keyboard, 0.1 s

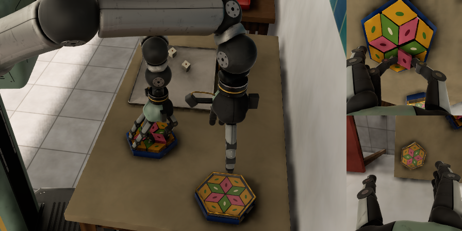R 123 649 664, 0 100 0, -3 0 100, 126, tips 0 -75 145, 23 74 147, 0 74 147, -23 74 147. L -43 893 938, -1 100 -1, 94 2 35, 29, tips 0 25 144, 23 -84 142, 0 -22 147, -23 -89 140. Base. Camera 1741, 0 65 76, 100 0 0

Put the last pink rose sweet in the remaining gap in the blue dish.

-
